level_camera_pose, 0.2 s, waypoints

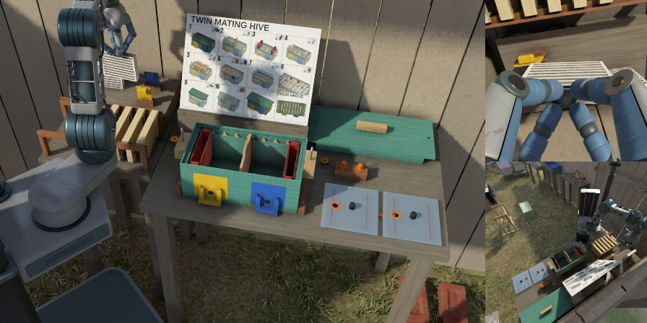R -379 954 1460, 0 100 0, -43 0 90, 17, tips 0 -18 157, 19 0 157, 0 18 157, -20 0 157. Base. Camera 1223, 1 70 71, 100 -2 0
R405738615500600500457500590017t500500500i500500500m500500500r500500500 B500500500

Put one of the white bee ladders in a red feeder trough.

R417735608500600500468500595002t500512494i481500490m500480489r519500490
